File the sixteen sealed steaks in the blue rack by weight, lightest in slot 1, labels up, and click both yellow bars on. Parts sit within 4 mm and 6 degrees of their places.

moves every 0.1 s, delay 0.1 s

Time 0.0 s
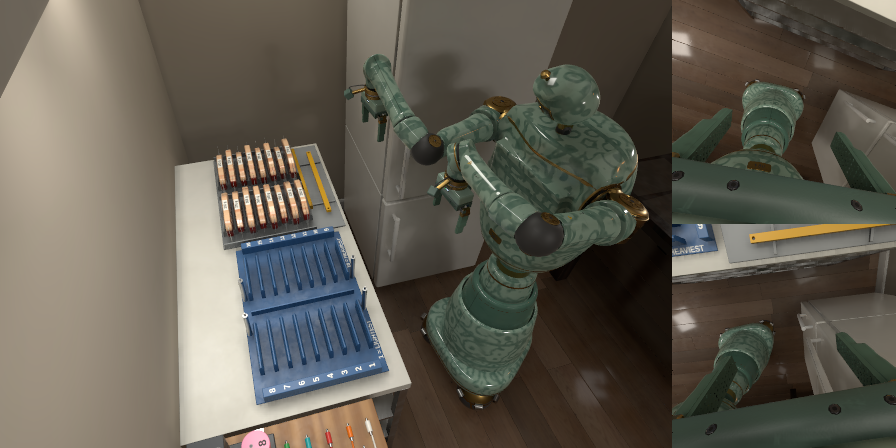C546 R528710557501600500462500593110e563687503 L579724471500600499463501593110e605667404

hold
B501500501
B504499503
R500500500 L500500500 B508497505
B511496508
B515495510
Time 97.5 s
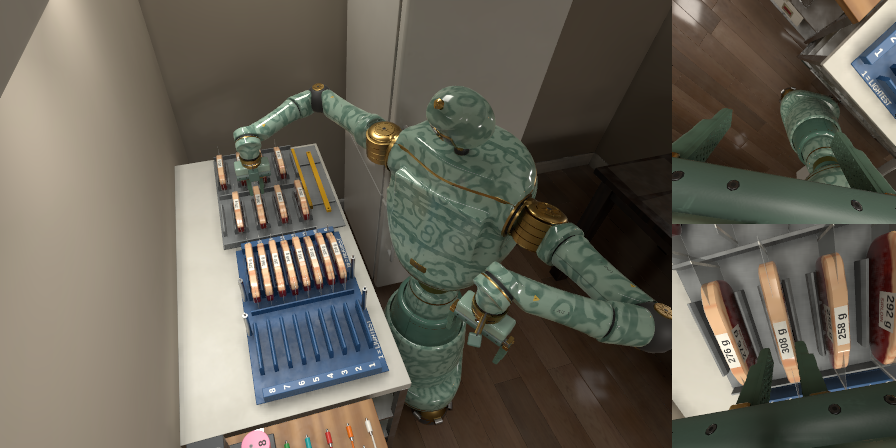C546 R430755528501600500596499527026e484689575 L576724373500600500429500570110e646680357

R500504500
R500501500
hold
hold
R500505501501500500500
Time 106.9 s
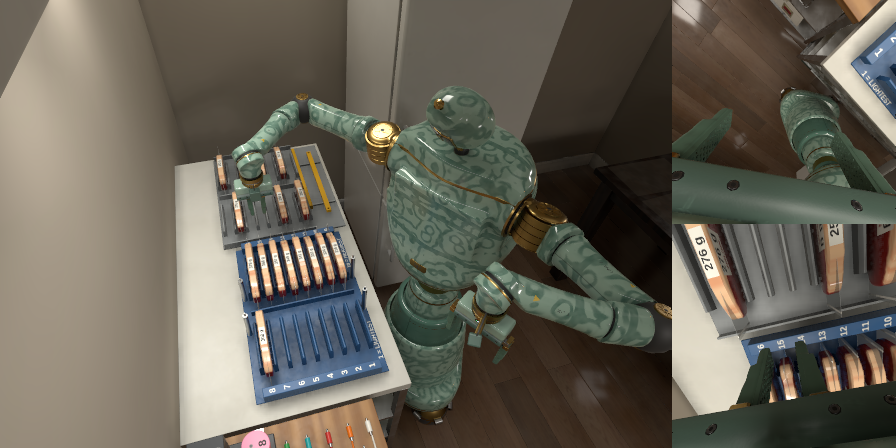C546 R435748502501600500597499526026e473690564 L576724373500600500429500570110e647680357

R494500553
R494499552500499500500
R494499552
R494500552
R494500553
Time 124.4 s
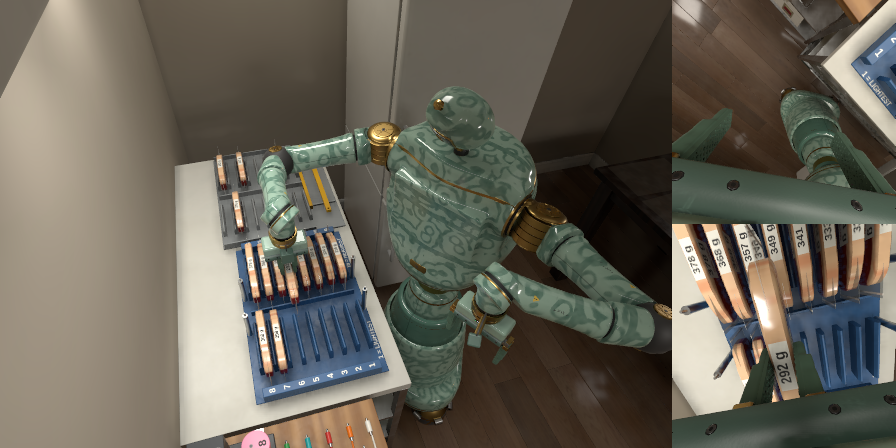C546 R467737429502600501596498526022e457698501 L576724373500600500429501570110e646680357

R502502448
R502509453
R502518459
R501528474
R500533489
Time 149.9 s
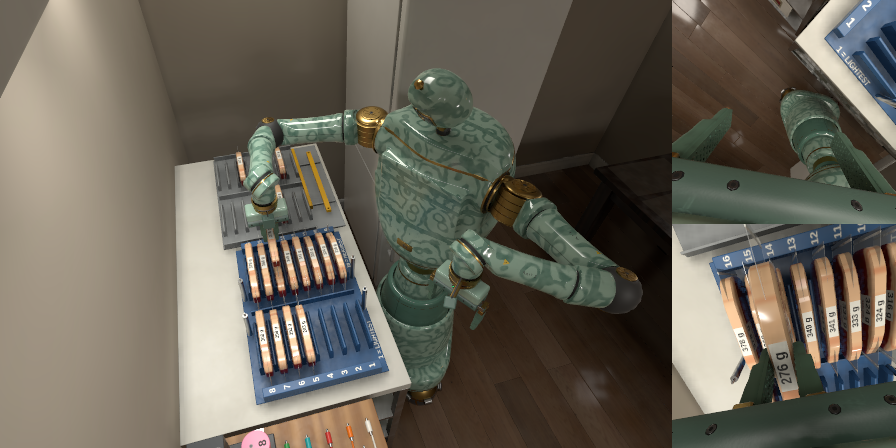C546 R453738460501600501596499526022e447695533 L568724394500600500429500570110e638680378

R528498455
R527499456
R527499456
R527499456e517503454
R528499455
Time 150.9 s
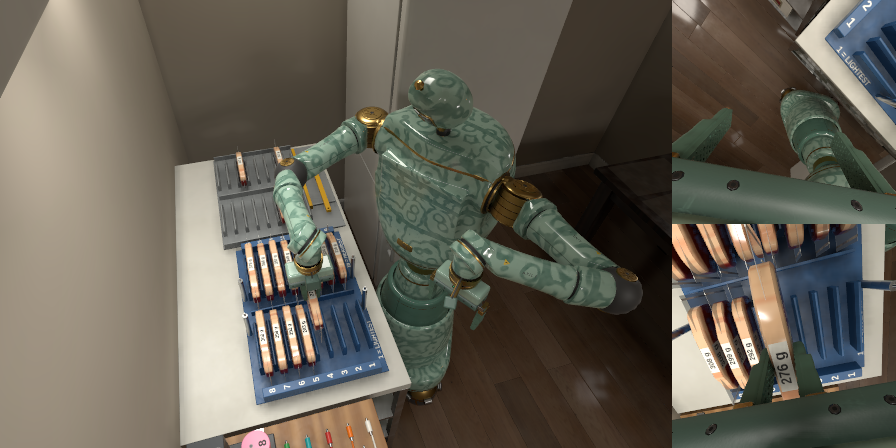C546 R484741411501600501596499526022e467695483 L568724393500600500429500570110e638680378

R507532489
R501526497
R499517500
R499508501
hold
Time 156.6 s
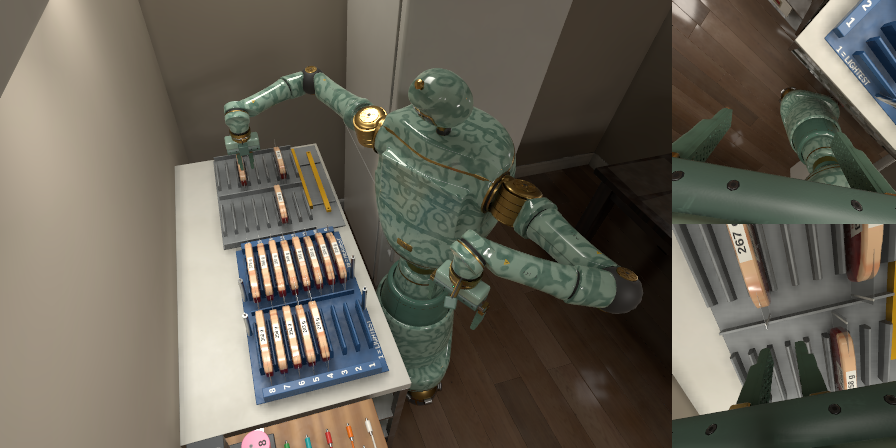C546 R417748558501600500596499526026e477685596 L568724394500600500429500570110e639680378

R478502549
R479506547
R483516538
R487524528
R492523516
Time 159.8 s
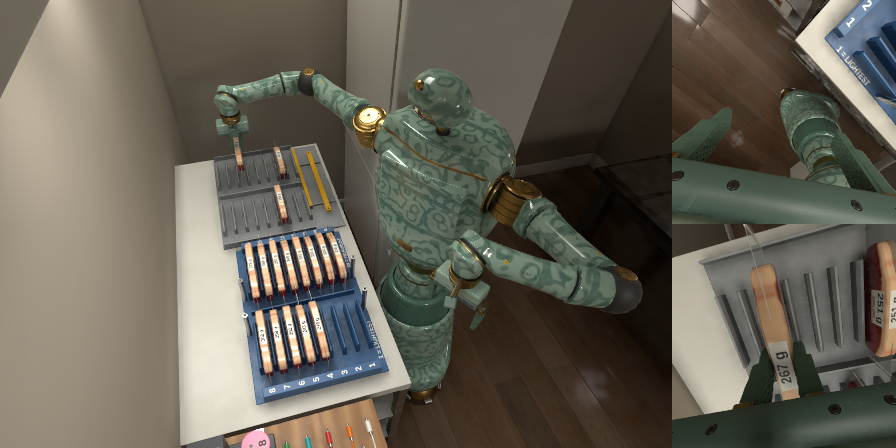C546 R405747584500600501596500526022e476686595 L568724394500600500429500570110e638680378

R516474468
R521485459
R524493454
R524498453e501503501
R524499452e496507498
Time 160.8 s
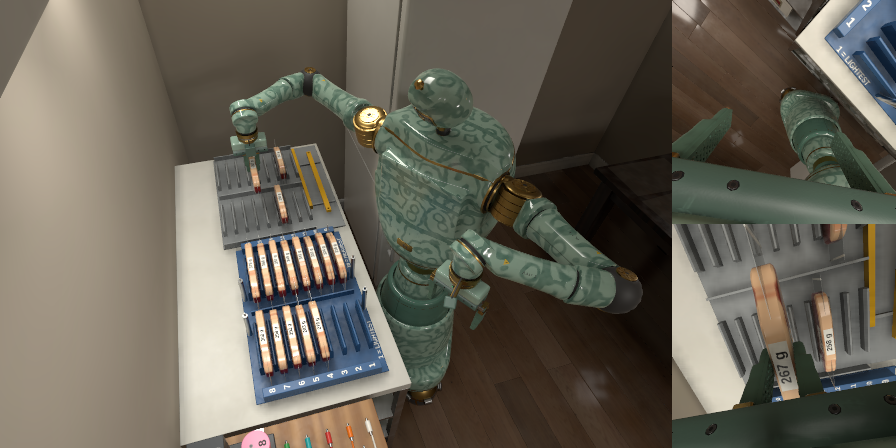C546 R429738538500600501597499526022e475685595 L568724394500600500429500570110e638680378

R525499452
R524499452
R524500452
R524500452
R524499452
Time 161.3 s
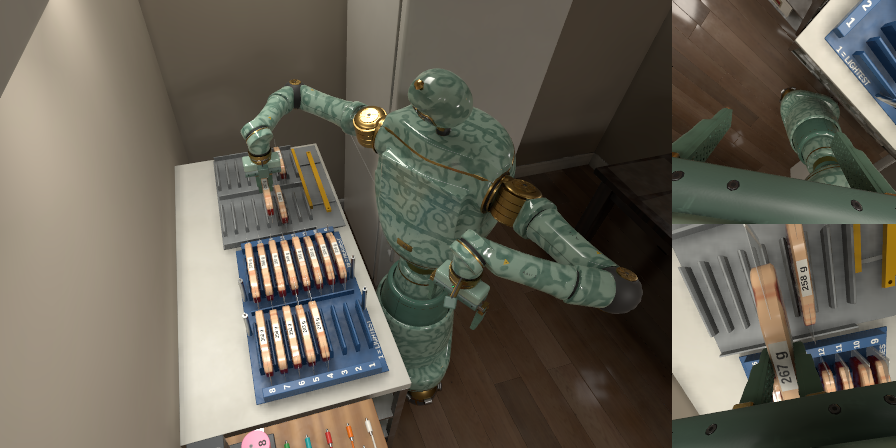C546 R443738512500600501597499526022e463690582 L568724394500600500429500570110e638680378

R523498453e477507462
R523499453
R523499453
R524499453
R523499453499500500500
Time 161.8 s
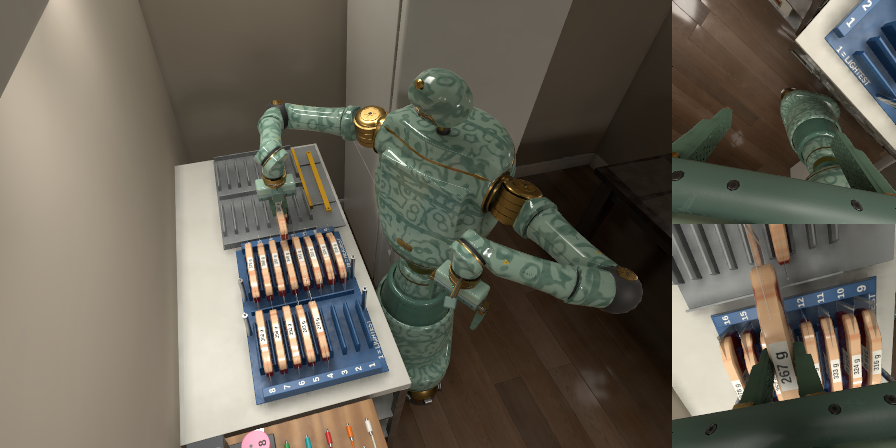C546 R456738486501600501596499526022e451695559 L568724394500600500429500570110e638680378

R523499454
R524498454
R523499454
R523499453
R523499452
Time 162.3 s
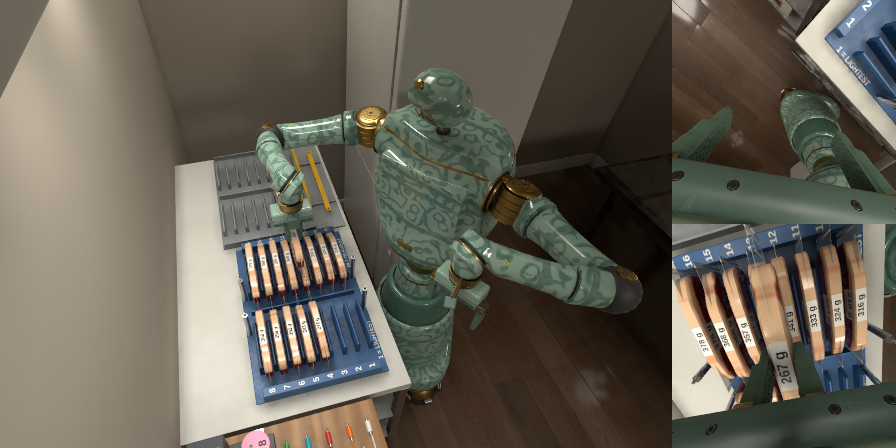C546 R470738460501600501597499526022e448698530 L568724394500600500429501570110e638680378

R523499453
R524499453
R523498453e518501451
R523498453
R523500453
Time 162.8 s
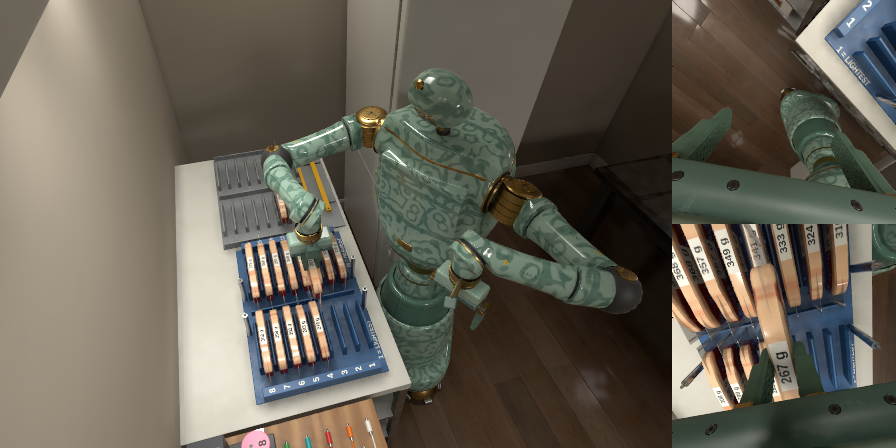C546 R483738434501600501597499526022e455698501 L568724393500600500429501570110e638680378

R522501454
R521508457e528497462
R519517462e527502469
R511526475
R505532488
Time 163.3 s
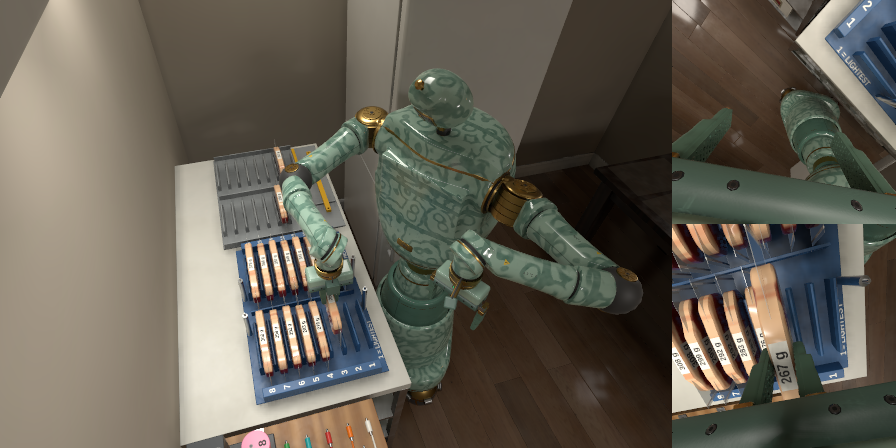C546 R496744411501600501597499526022e471697479 L568724393500600500429500570110e638680378

R500527496
R498517500
R499507501
hold
hold
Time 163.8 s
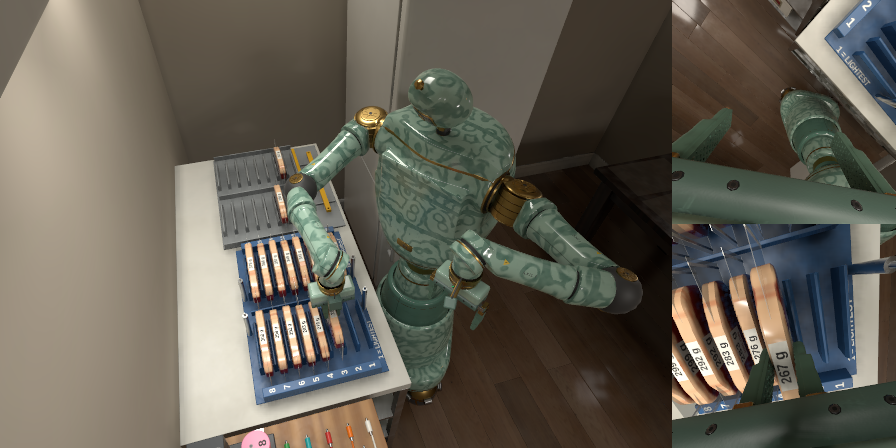C546 R496755409501600500597499526022e474704478 L568724393500600500429500570110e638680378

R500499501
hold
hold
R500499501
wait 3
R501507501
R501517501
R500526500e502511501
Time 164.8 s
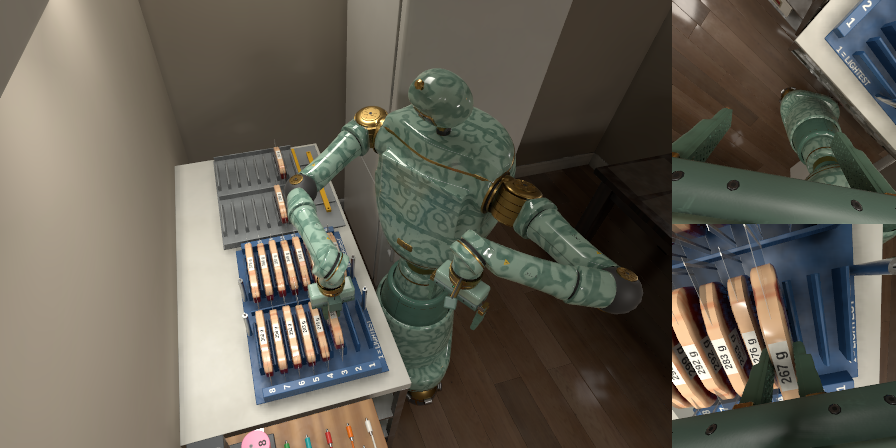C546 R496758409501600501597499526022e474705478 L568724393500600500429500570110e638680378

R500529500e503512501
R500522500
R500513501
R500505501
hold
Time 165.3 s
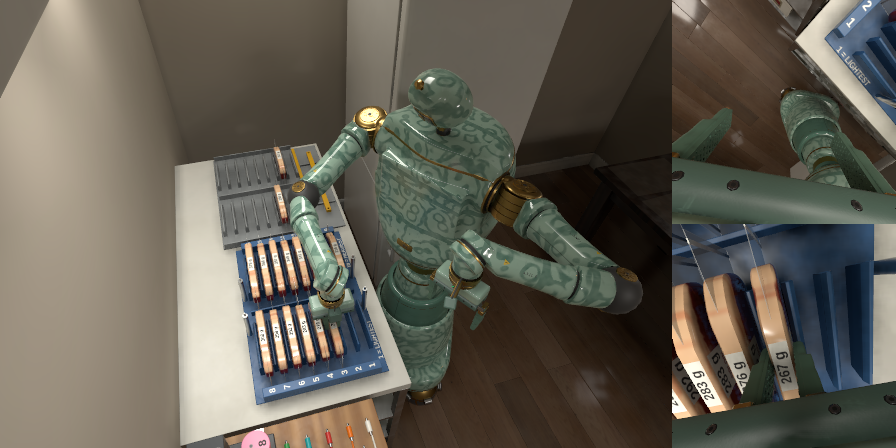C546 R496769409501600501596499526022e475711478 L568724393500600500429500570110e638680378

hold
R500501500500500500510
R500501500500500500504
hold
hold
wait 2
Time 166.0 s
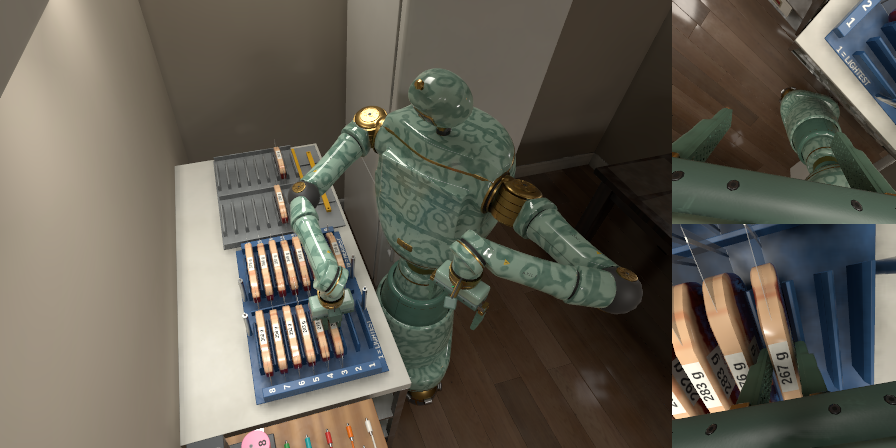C546 R496770409501600501597499526026e476711478 L568724393500600500429500570110e638680378

R501497501
R500491501
R500482501
R500470502
R499462507
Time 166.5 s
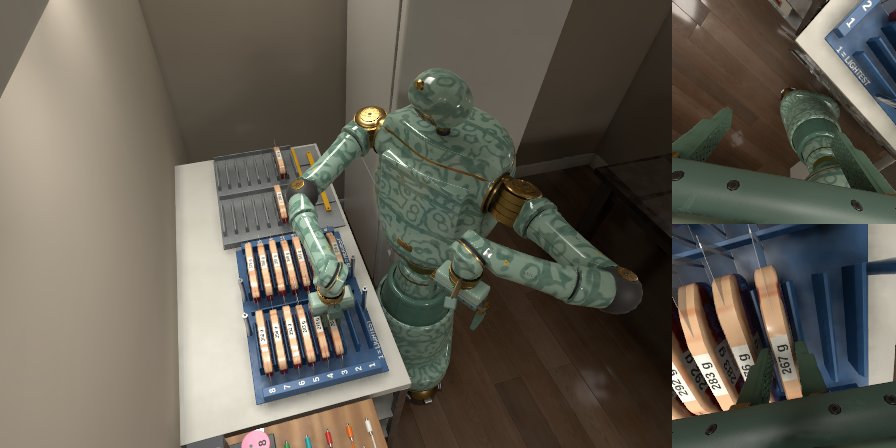C546 R496764409501600500597499526026e475708478 L568724393500600500429500570110e638680378

R493465519
R488473533
R485485543
R483493548e472503541
R482498550
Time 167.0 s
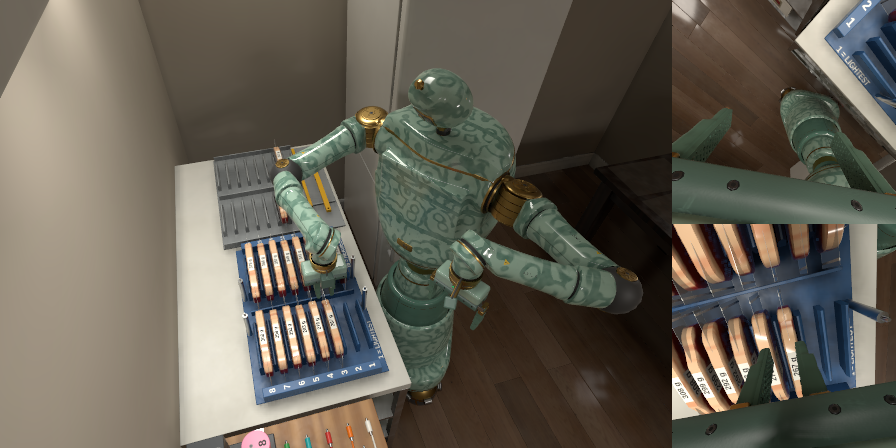C546 R490750425501600500596499526026e463700489 L568724394500600500429500570110e638680378

R482500550
R483501551
R483500550
R483500550
R483500551
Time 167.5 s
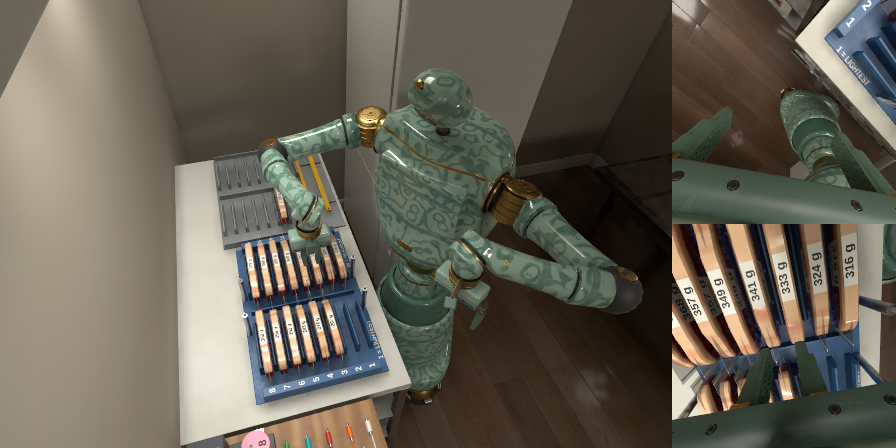C546 R480749452501600500597499526026e451701515 L568724394500600500429500570110e639680378

R483501551
R482501551
R483500550
R483500550
R483500551
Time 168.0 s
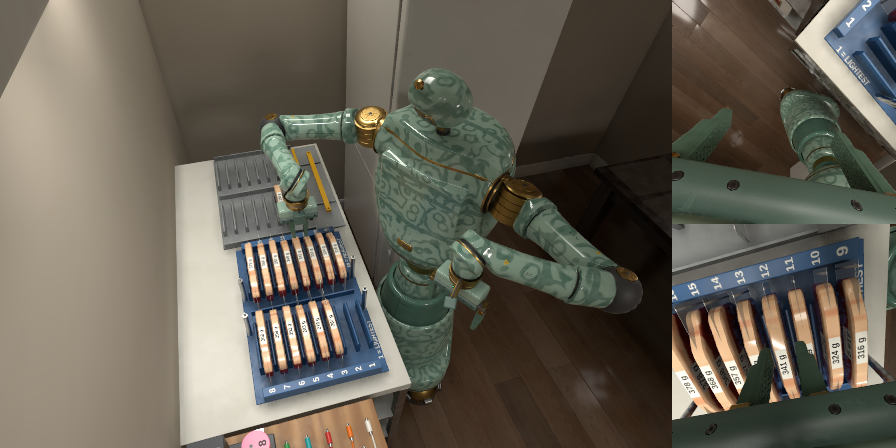C546 R470749479501600500596499526026e448699545 L568724394500600500429500570110e639680378

R483500550
R482500551
R482500550
R483500549
R483500549
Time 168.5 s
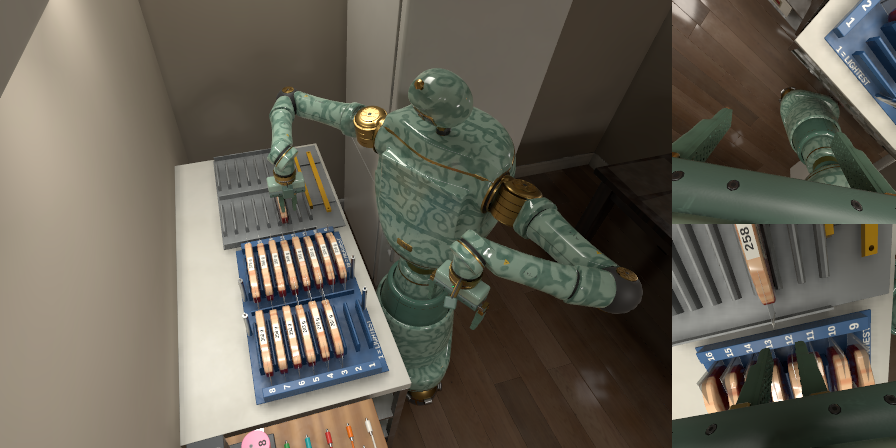C546 R459749506501600500596499526026e459693576 L568724394500600500429500570110e639680378

R483502549
R483506548
R485515540
R489522530
R494521517
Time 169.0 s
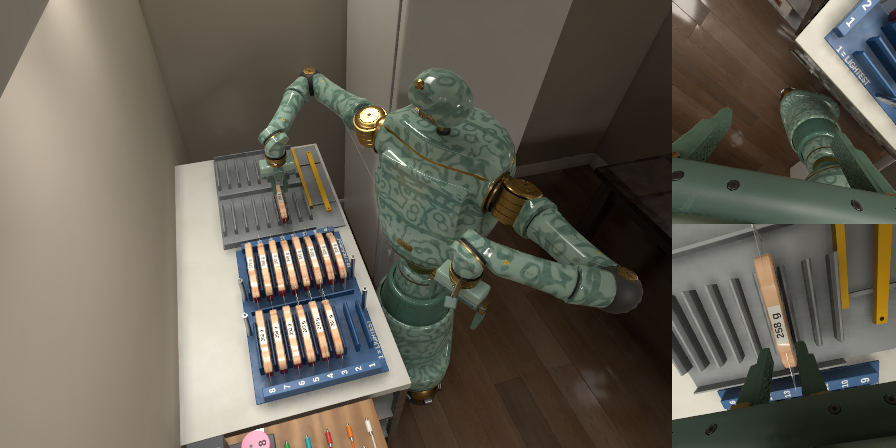C546 R450754531501600500597499526026e476686595 L568724394500600500429500570110e639680378

R498515507
R499508501500500500500
R500502500
hold
hold
hold
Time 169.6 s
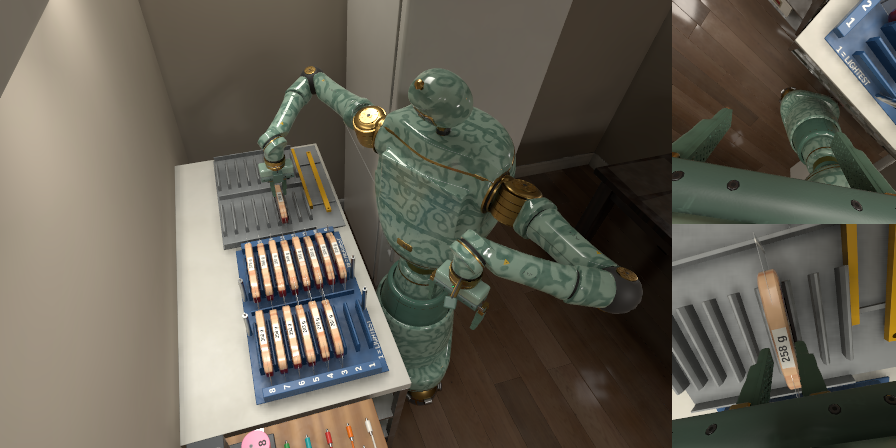C546 R448760534501600500596499526026e478685597 L568724394500600500429500570110e638680378

hold
R500499499
hold
hold
R501500500
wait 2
R500505500
R500511500
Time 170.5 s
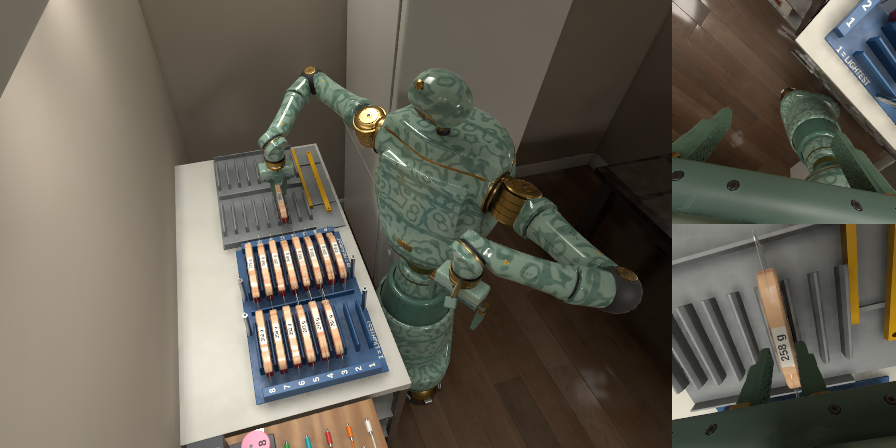C546 R449760533501600500596499526026e477685597 L568724394500600500429500570110e638680378

R500517500
R500520500
R500516500
R501509500
R501504500
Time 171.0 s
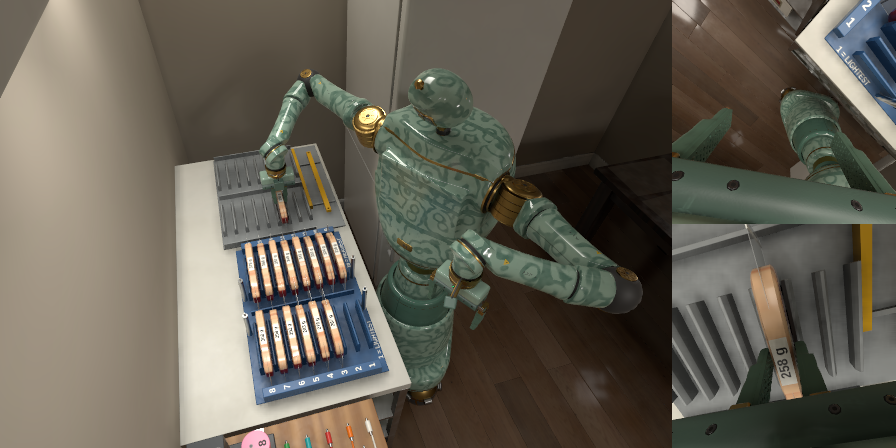C546 R448768533501600500596499526026e475687595 L568724394500600500429500570110e638680378

hold
hold
R500499501500500501492
hold
R500500500
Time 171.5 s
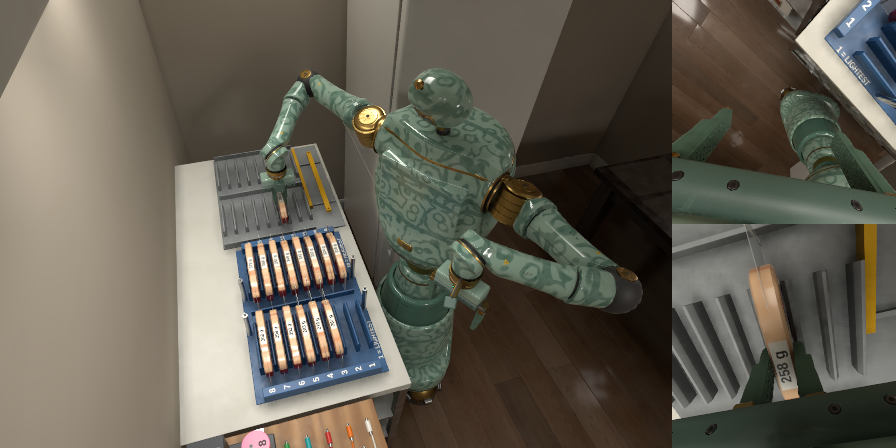C546 R449769533500600500596500526022e475687595 L568724394500600500429500570110e638680378

hold
R500498500500500500495
R500491500
R500481500
R501466500e509498507
R501453500
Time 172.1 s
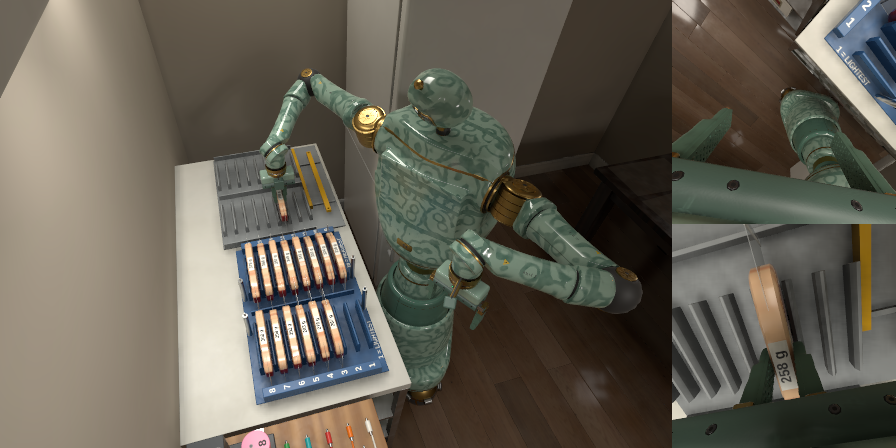C546 R448765533500600500597500526022e476686596 L568724394500600500429500570110e638680378

R502450497
R505455490
R511466476
R516477462
R519488453
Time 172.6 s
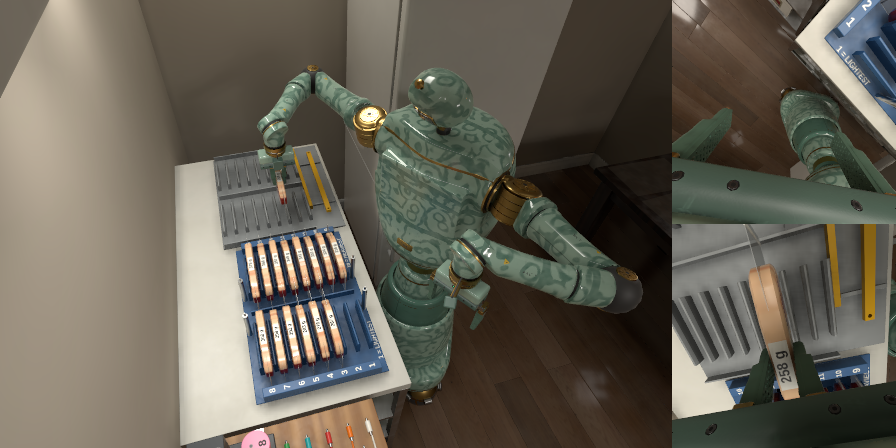C546 R451742528500600500597500526022e476685596 L568724394500600500429500570110e638680378

R520496451
R521499451
R522499451
R522499450
R522499450e474510444
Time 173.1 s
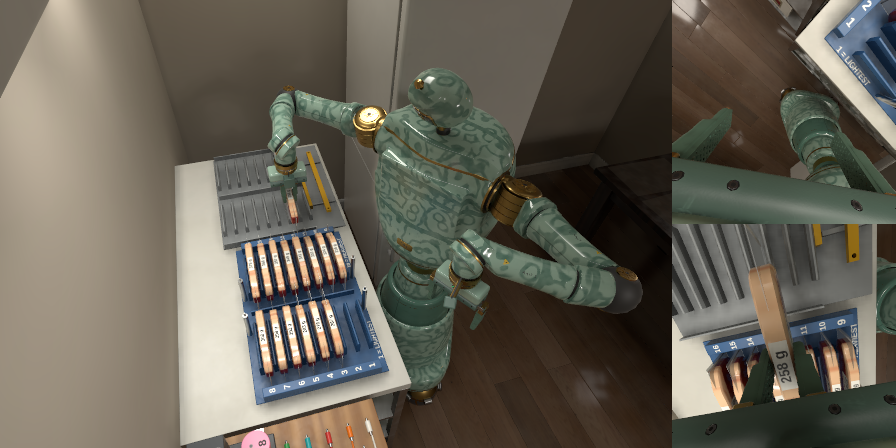C546 R463739502500600501597500526022e457693573 L568724394500600500429501570110e638680378

R522499451
R522499451
R522499451
R522499451
R522499451
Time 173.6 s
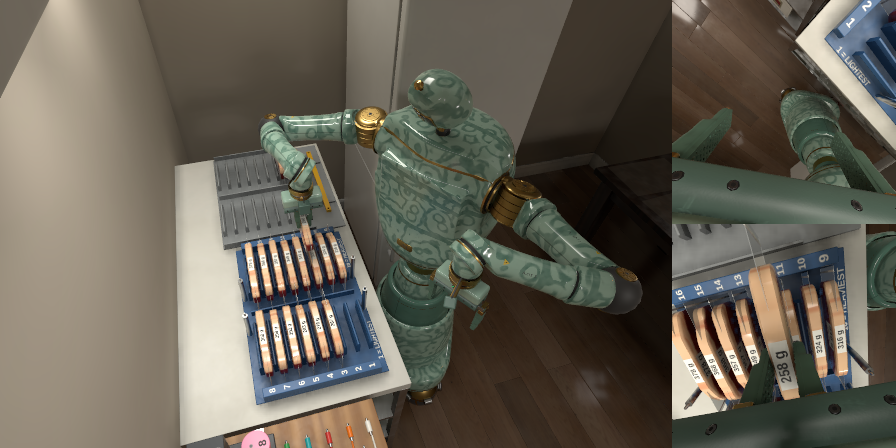C546 R476739474501600501597499526022e448698539 L568724393500600500429501570110e638680378

R522499451
R521499451
R521499451
R522499450
R522499451e522502452
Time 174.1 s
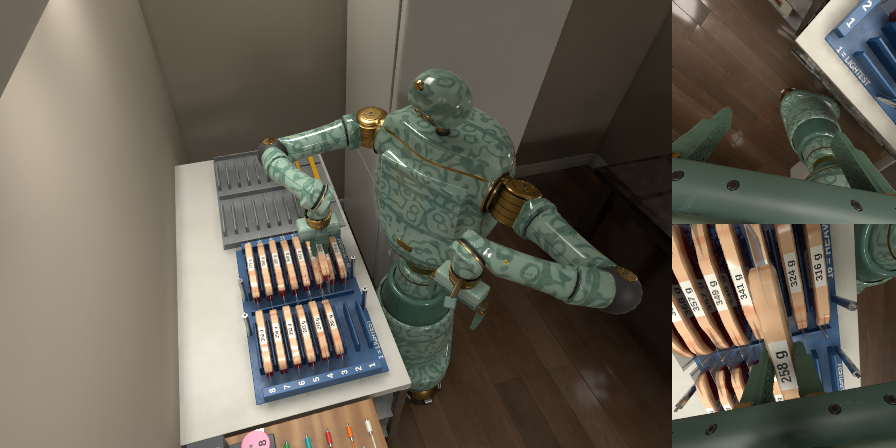C546 R488739447501600501596499526022e452698508 L568724393500600500429501570110e638680378

R522499450
R521501451
R520507453
R518515458
R512525471
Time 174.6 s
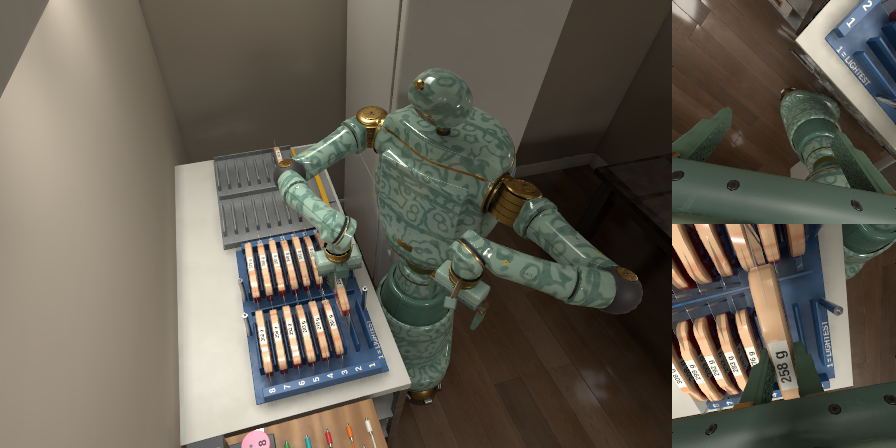C546 R502741420501600501597499526022e468697482 L568724393500600500429500570110e638680378

R506531484
R501527494e505513498
R498518499e500507502
R498509501
hold
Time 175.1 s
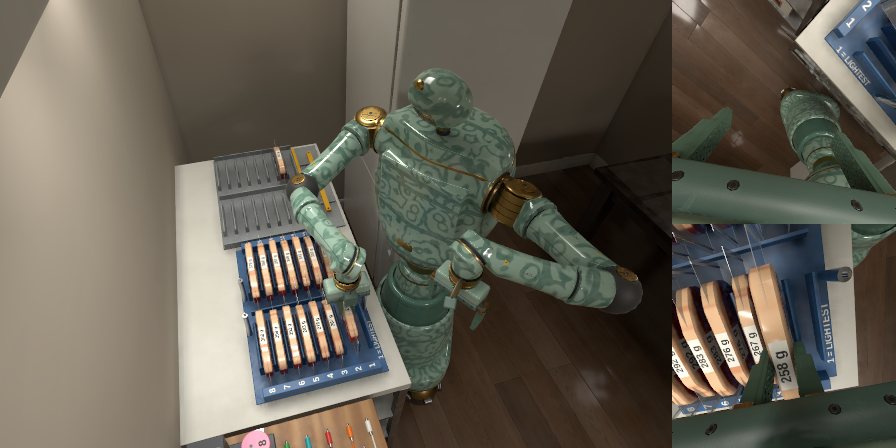C546 R506754411501600500596499526022e475703476 L568724393500600500429500570110e638680378

hold
hold
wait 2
R499499501
hold
hold
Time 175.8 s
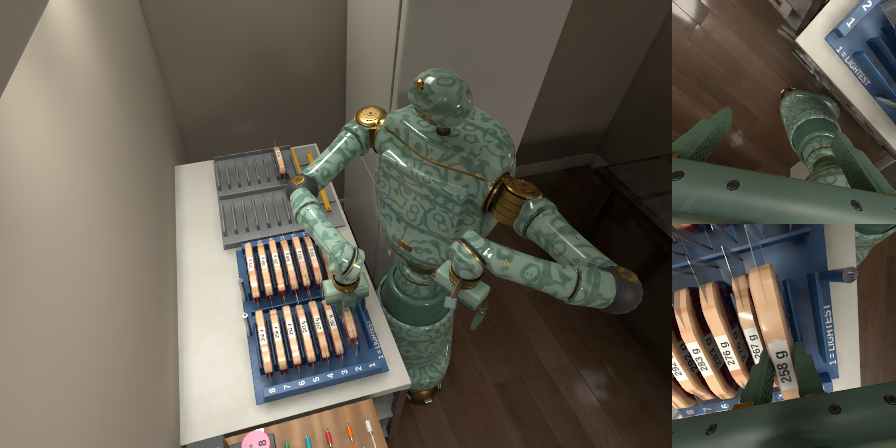C546 R505755411501600500596499526022e475704477 L568724393500600500429500570110e638680378

hold
R501507501
R501517501
R500526500
R500529500
R501523501
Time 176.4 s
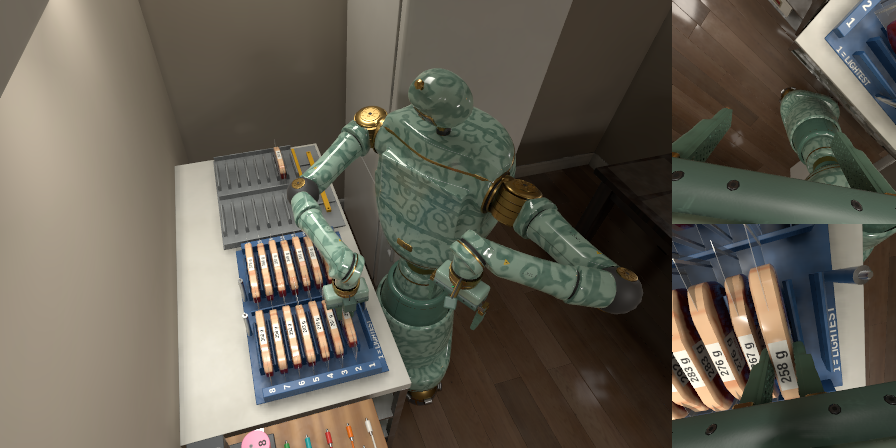C546 R505762411501600500596499526022e476708477 L568724393500600500429500570110e638680378

R501513501
R500505501
hold
hold
R500500500500500500510
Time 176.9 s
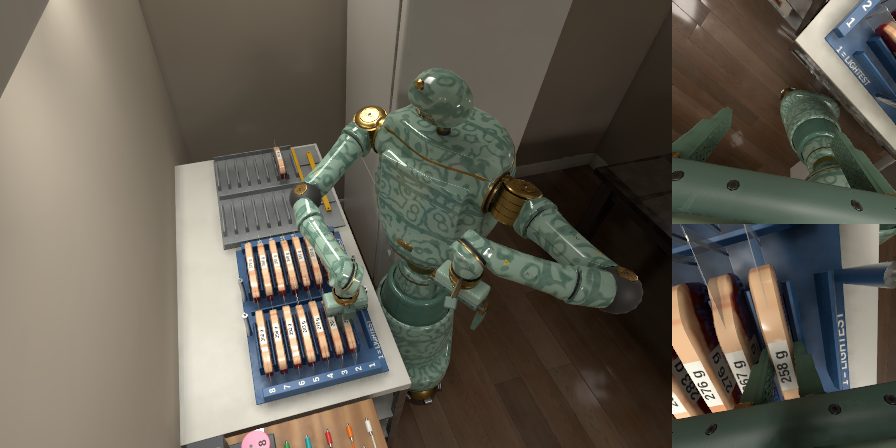C546 R505770412501600500596499526022e477712478 L568724393500600500429500570110e638680378

R500500500500500500504
hold
hold
R501495501
R501487501
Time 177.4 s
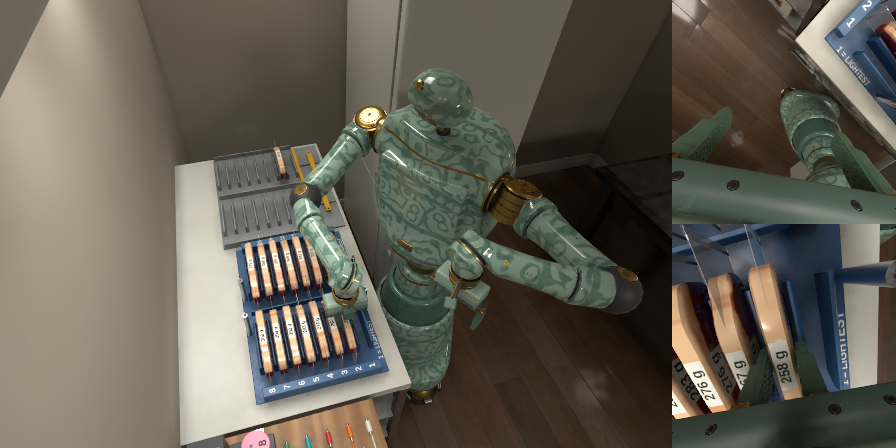C546 R505770411501600501596499526026e477712478 L568724393500600500429500570110e638680378

R500475501
R499463503
R494460512
R488467525e478485518
R482479536e473494529
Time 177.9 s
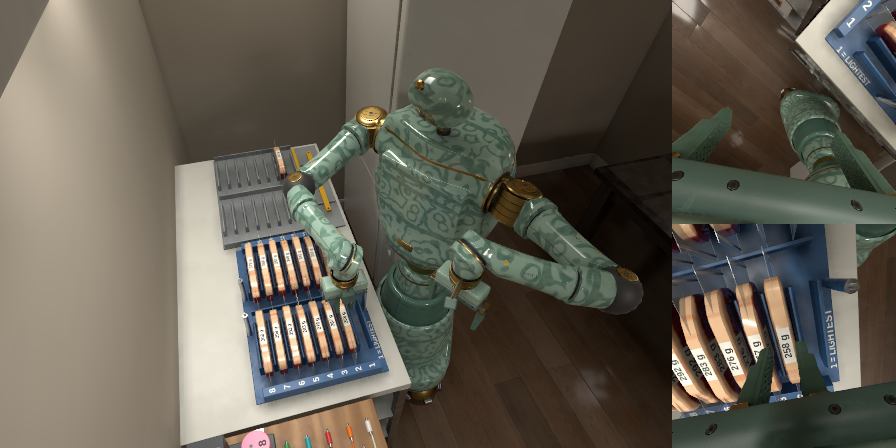C546 R504753415501600500596499526026e472703479 L569724393500600500429500570110e638680378

R477489544
R476496548
R477500550
R477501550
R477501550
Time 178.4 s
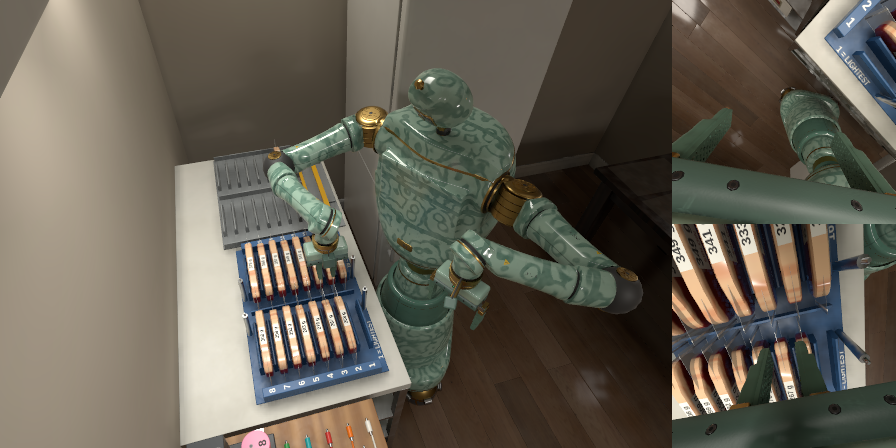C546 R491749439501600500596500526026e457701500 L568724393500600500429500570110e639680378

R477500550e485502552
R478500550
R479501550
R479500551
R480500551
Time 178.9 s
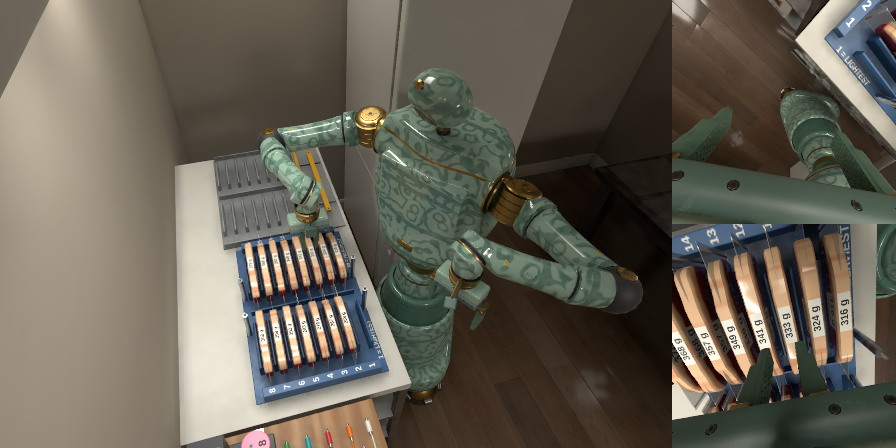C546 R478749466501600499596499526026e448701529 L568724394500600500429500570110e639680378

R480501552
R481501551
R482500551
R482500551
R483500551
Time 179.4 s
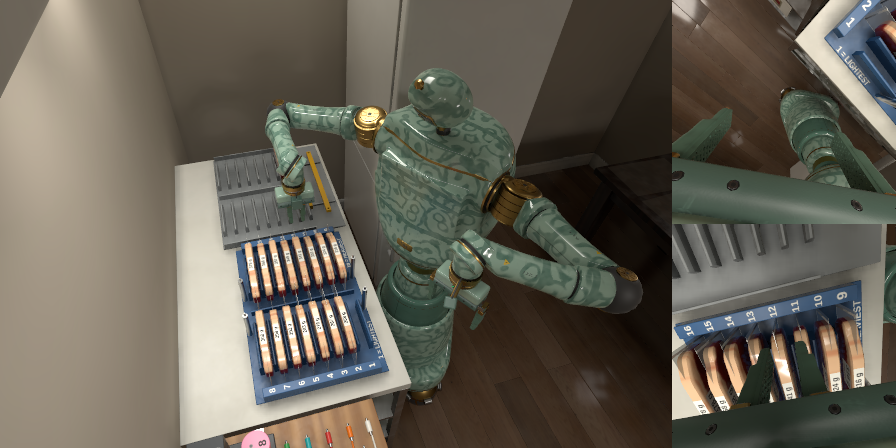C546 R466749494501600500596499526026e452697562 L568724394500600500429500570110e639680378

R483499551
R484499552
R485500551
R485500551
R486500552
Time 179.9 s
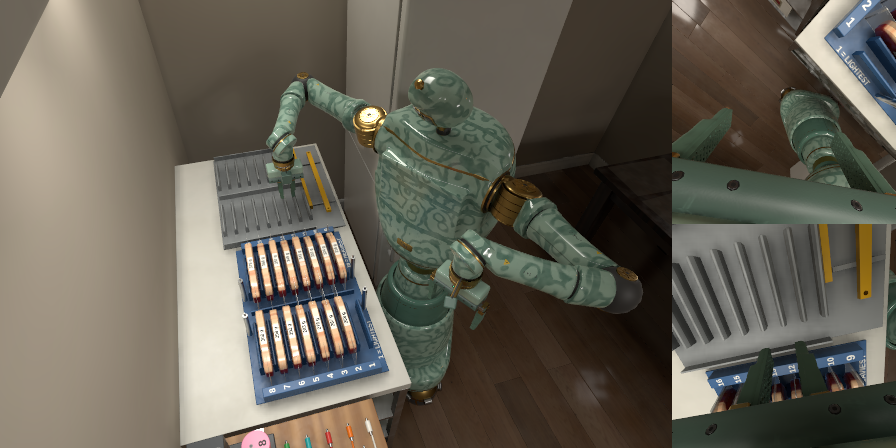C546 R457749522501600500596499526026e470688590 L568724394500600500429500570110e639680378

R487499552e540488526
R488499552
R488500552
R489500553
R490500553e530492510
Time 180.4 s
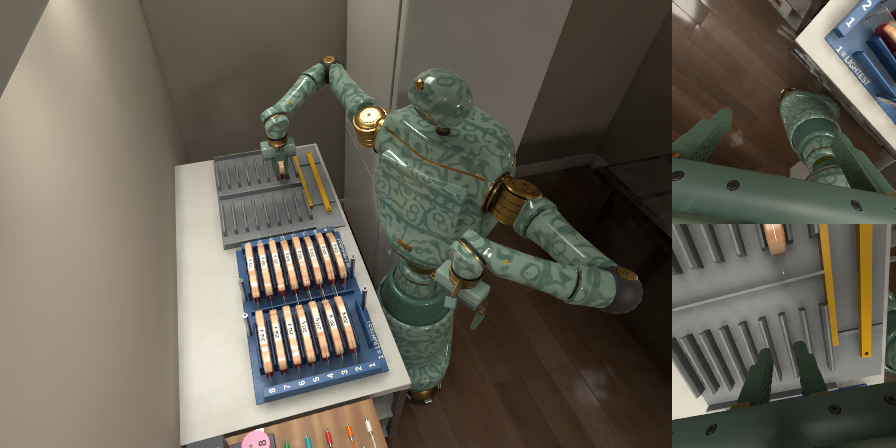C546 R449748551501600500596499526026e492680605 L568724394500600500429500570110e638680378

R491500552e526495508
R491499553e523495506
R493501553e518495504
R494504552e515497503
R494511547
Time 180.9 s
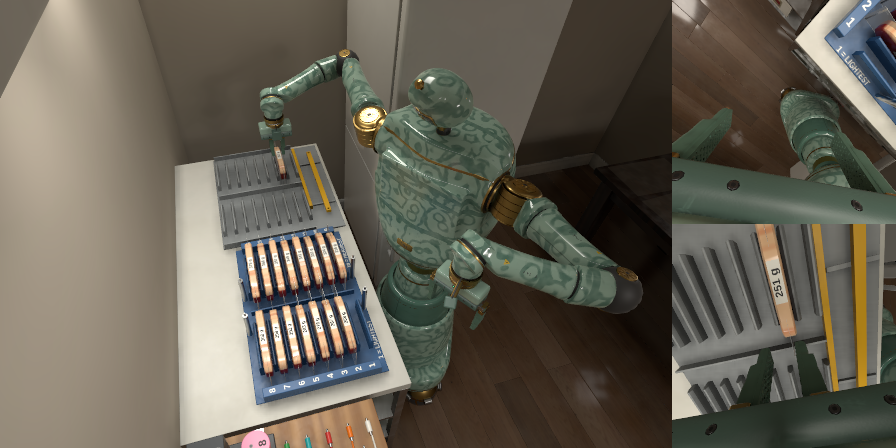C546 R443749580500600500596500526026e506676610 L568724394500600500429500570110e638680378

R495521537
R496524524
R498520511
R500512502
R500505499
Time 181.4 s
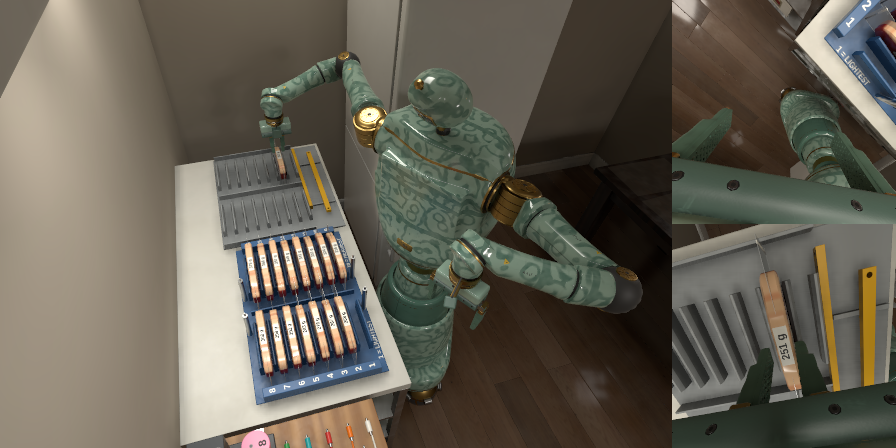C546 R441759595501600500596500526026e507679610 L568724394500600500429500570110e638680378

hold
hold
R500499500
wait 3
R501499500
hold
hold
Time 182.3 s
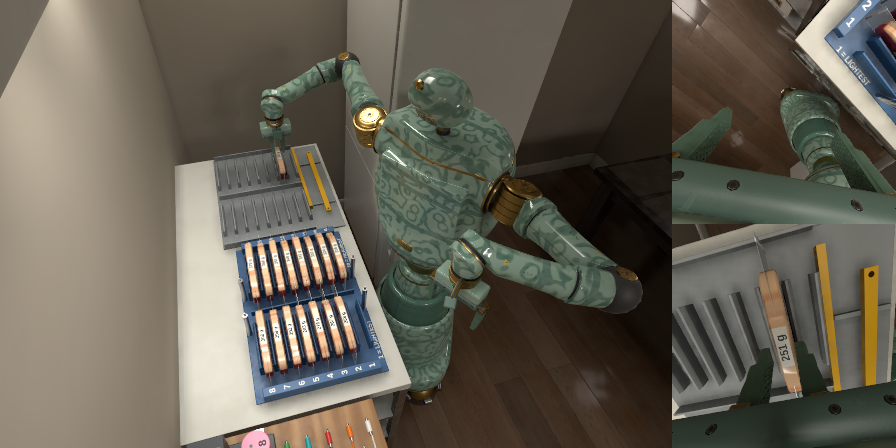C546 R441759595500600500596500526026e507679610 L568724394500600500429500570110e638680378

R500500500
R500501500
R500506500
R500511500e497507500
R500517500e495510500
R500520500e495510500
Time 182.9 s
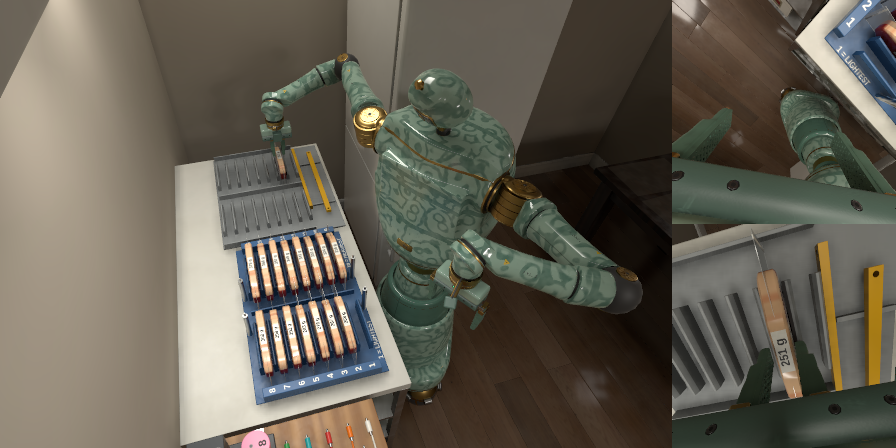C546 R441763595500600500597500526026e506680610 L568724394500600500429500570110e638680378

R500515500500499500500
R500509500
R501504500
hold
R500500500
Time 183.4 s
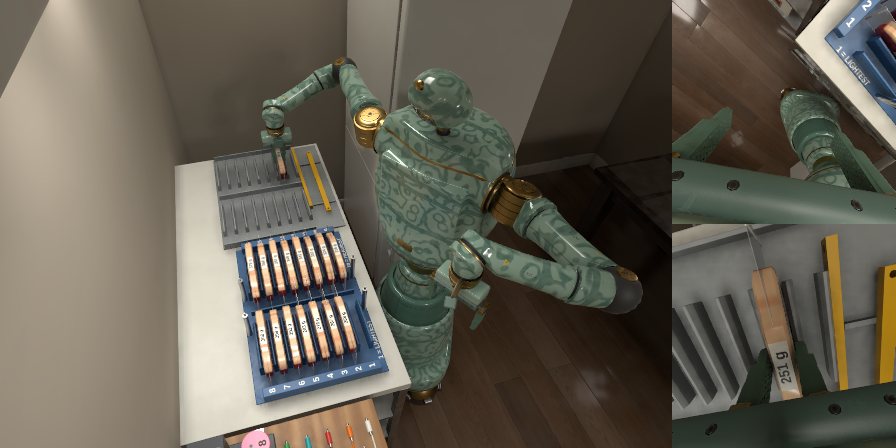C546 R441769595500600500596499527026e505683610 L568724394500600500429500570110e638680378

R500500500500500500492
hold
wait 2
R500498500500500500495
R500491500
R500481500
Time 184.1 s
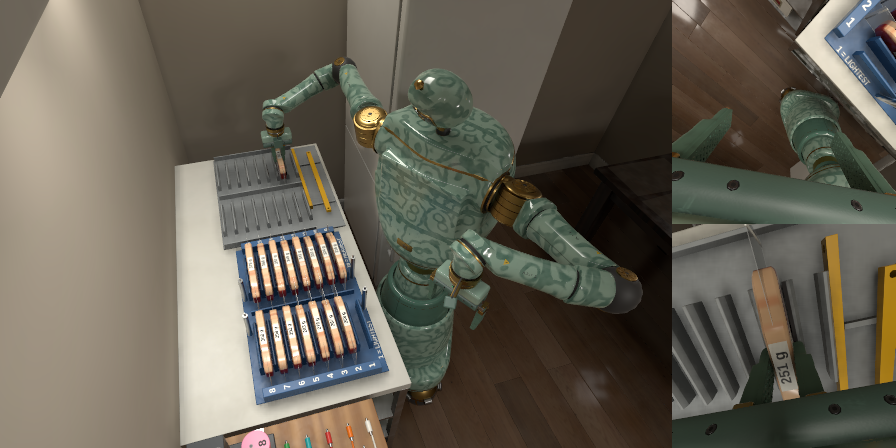C546 R441769595501600500596499527022e505683610 L568724394500600500429500570110e638680378

R501467500
R501455500e511484500
R501451497e511485500
R501454493
R503464479
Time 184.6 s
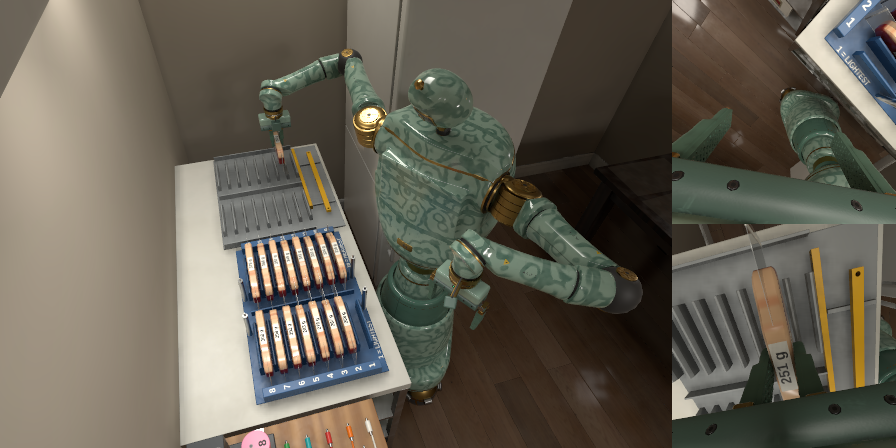C546 R441748594500600500596500527022e509676610 L568724394500600500429500570110e638680378

R504475465
R505485455
R506493449e486504498
R507498448e481508497
R508499448e479507496
